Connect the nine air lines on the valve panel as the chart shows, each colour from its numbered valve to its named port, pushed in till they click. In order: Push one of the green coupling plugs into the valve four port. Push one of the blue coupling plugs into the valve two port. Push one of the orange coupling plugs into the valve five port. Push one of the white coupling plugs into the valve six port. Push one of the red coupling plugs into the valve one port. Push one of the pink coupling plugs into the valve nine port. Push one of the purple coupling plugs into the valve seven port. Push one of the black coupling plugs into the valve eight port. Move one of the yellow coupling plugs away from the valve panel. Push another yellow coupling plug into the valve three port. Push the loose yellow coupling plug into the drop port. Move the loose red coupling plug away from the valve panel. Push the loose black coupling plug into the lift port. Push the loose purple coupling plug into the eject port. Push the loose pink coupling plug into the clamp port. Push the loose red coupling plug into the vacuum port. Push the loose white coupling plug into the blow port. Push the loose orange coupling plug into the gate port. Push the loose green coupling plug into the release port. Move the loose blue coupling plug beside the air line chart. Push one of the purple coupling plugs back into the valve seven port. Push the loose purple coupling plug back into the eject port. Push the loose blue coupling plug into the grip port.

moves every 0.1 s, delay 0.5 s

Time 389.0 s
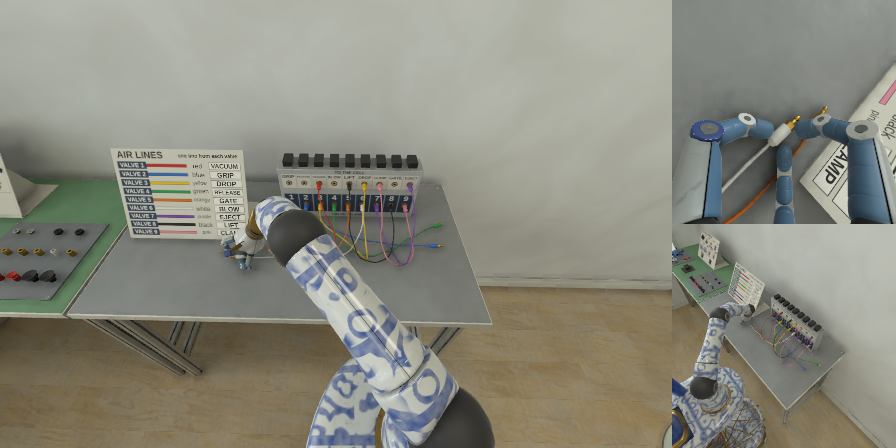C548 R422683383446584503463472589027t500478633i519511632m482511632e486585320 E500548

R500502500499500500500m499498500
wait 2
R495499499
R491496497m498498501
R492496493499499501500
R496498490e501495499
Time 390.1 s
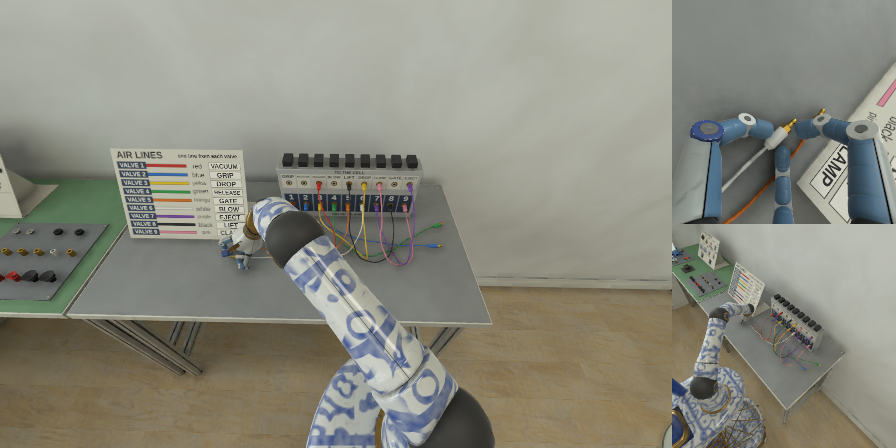C548 R420682382446584503463473589028t500479633i519511632m480510633e485585320 E500548

R500499493
R501499498
R504496504
R509492507
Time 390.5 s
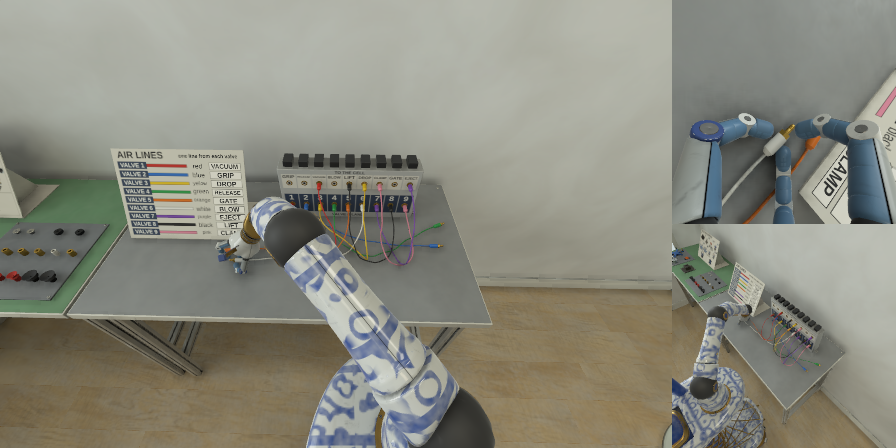C548 R419682378445584503462473589027t500479633i519511632m481511633e485583319 E500548

R514486505
R516484501
R511489500
hold
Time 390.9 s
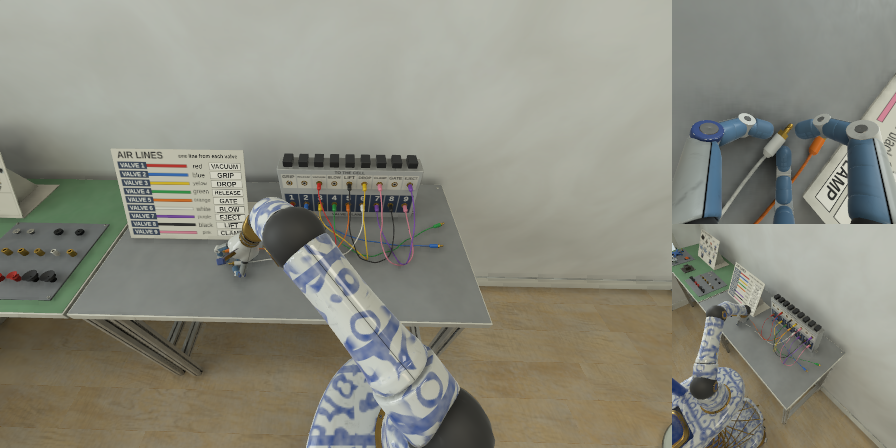C548 R420682376445584502462473589027t500479633i519511632m481511633e485581317 E500548

hold
hold
R497501501500496499500
R494504502500492499500
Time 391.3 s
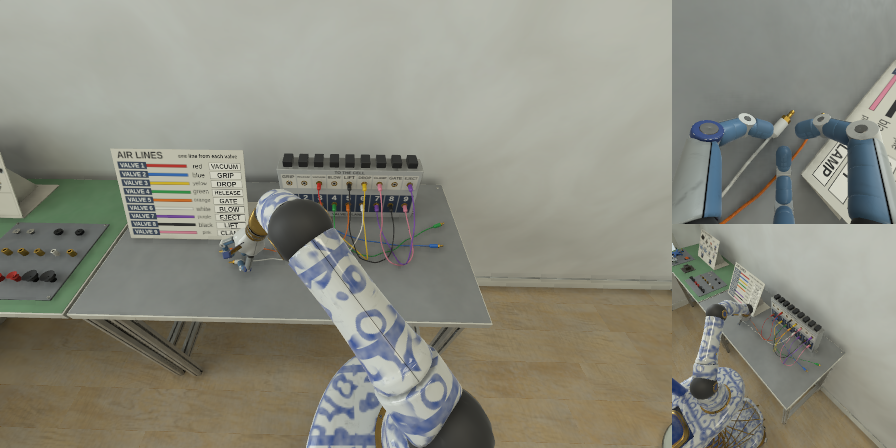C548 R425677377445583503463473589027t500479633i519511632m481511633e488576317 E500548

R493511502500491500500
R494515502500493500500
R496515501500496500500
R497512500
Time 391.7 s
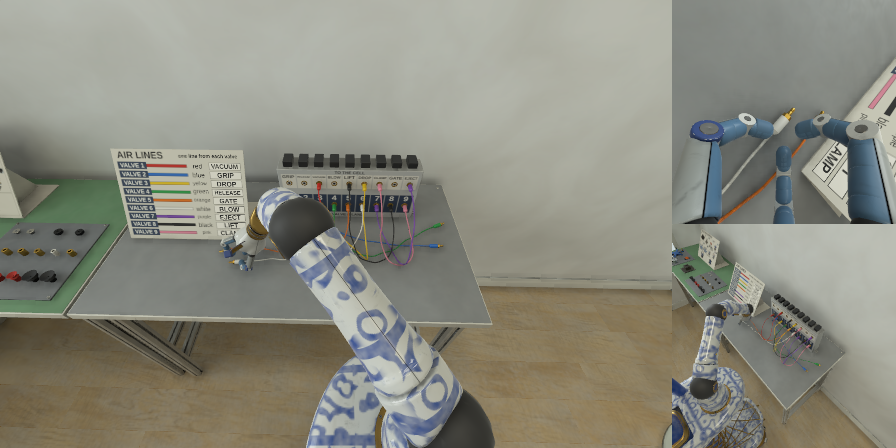C548 R425676378445584502462473588027t500479633i519511632m481511633e489576317 E500548

R499507499
hold
hold
hold
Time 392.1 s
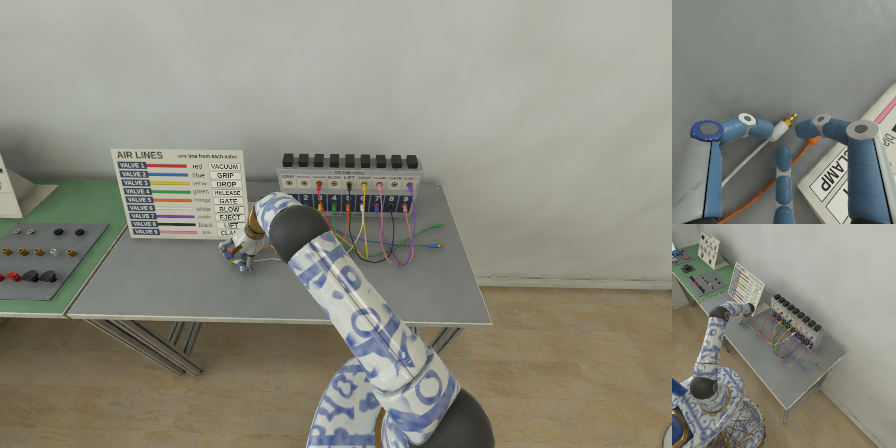C548 R423681378446584496452474584027t500479633i519511632m481511633e487582320 E500548

R500501500
R500502500
hold
hold
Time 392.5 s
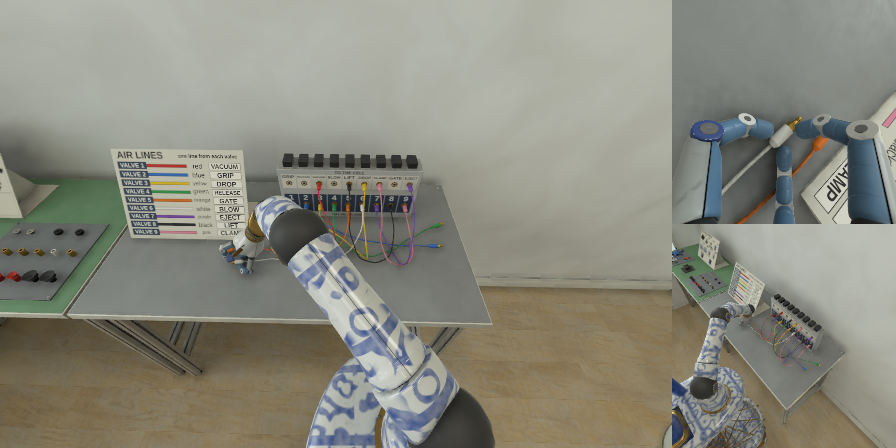C548 R422684378446584496451473583027t500479633i519511632m481511633e486585321 E500548

Rt500505500i496497500m504497500
R499502500i491495500
Ri494497500m504497500
Rt500504500i496498500m504497500
Ri500500501m504497500
Rt500504500m504497500
Rt500501498i497498498m502498498
Rt500502498i495497497m503498497
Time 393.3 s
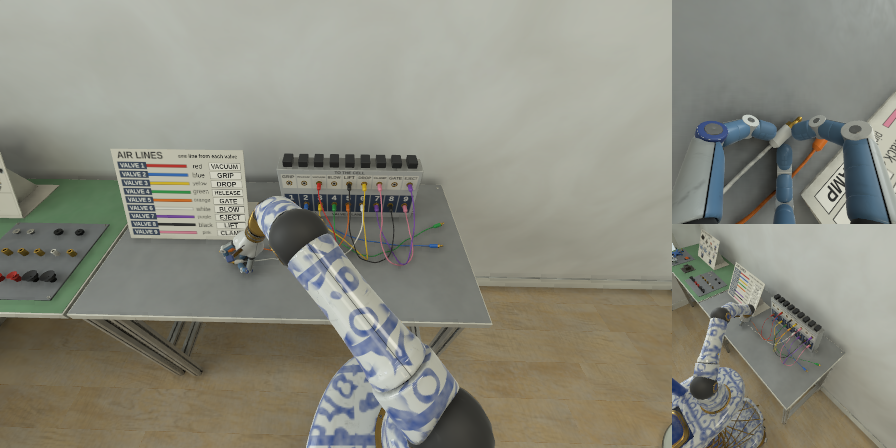C548 R422684378446584496451473583018t500483633i514508632m485509633e486585321 E500548

hold
Rm503498497
Rt500502498i498499499
Ri499499500
hold
Rm504497497
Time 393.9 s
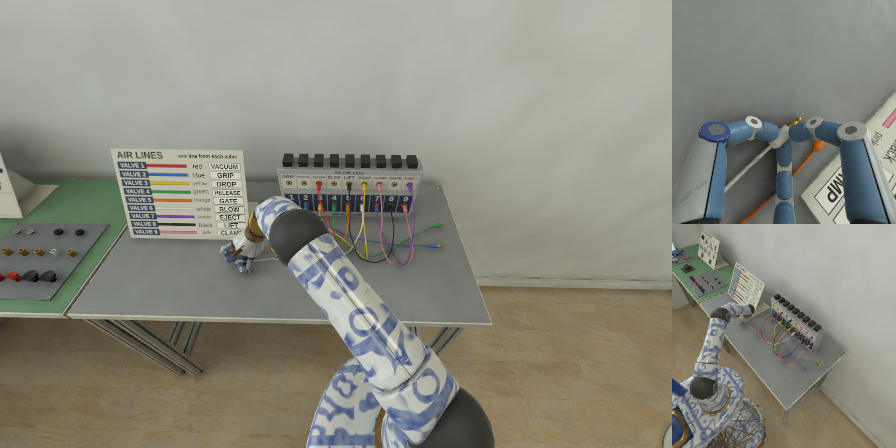C548 R422684378446584496451473583012t500485632i511507631m488508632e486585321 E500548

Rt500503498i498499500
Rm505496496
Rt500504498i497498500m506496496
R503496500t500504497m506495495
R509486500t500505497i496497499m507495495
R516476495501500500500t500505496m508494494
R523473484503500500500t500506496i496498498m508494493
R526476473505500500500
R527483465506500499500t500507495i495498497m509493492e521455479
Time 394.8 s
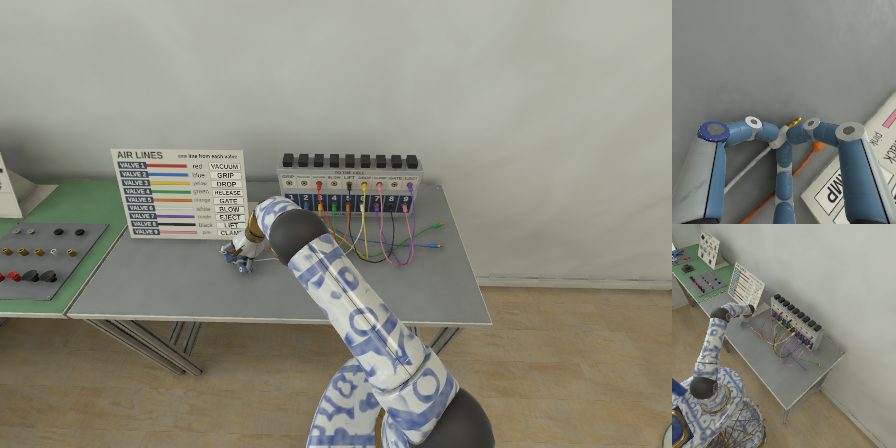C548 R422684378446584496451473583011t500485632i510506630m488508632e486585321 E500548

R527488460506500499500i495497497m510492491e524458478
R527490458507500500500t500508494e525462478
R529488460507502500500t500509494m511491490
R532485465507507500500
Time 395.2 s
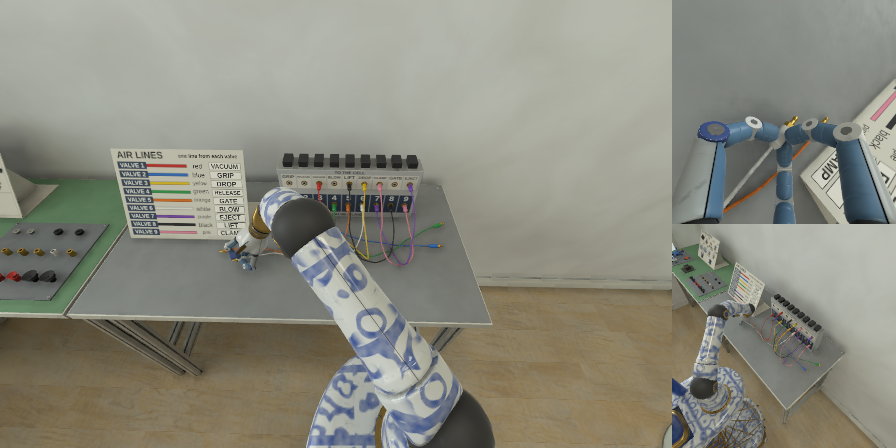C548 R428676375446584498452471583010t500485632i509505630m488508632e490575318 E500548

R535481473506512501500
R538477482506516501500t500507495i498499500m510491491
R539474490505520502500t500508494i497498500m511491490
R538472495503522502500t500509493i497498499m511490489
